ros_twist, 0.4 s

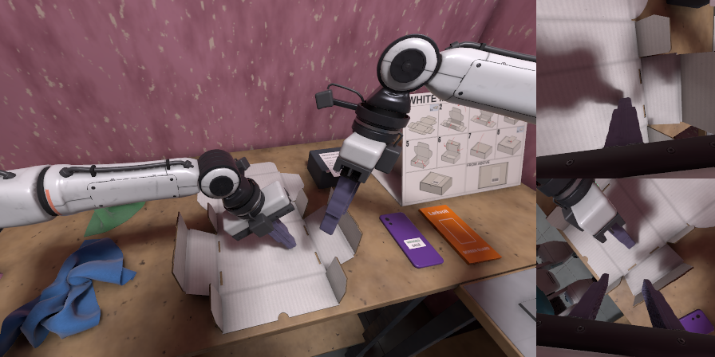R 413 -163 149, -9 18 -98, 74 -65 -19, 61. L 446 -90 30, 6 -50 -86, 9 -86 50, 0. Base. Head -6 40. Camera 154 -9 473, 76 -8 -65, -11 -99 0

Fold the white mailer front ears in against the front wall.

right_twist: {linear: {x: -0.060, y: -0.005, z: -0.016}, angular: {x: -0.09, y: -0.13, z: 0.63}}
right_gripper: {position: 0.075}
left_twist: {linear: {x: 0.003, y: -0.020, z: -0.055}, angular: {x: -0.09, y: -0.01, z: 0.00}}
left_gripper: {position: 0.000}
cmd_vel: {linear: {x: 0.000, y: 0.000}, angular: {z: 0.000}}
head: {pan: 0.00, tilt: 0.00}
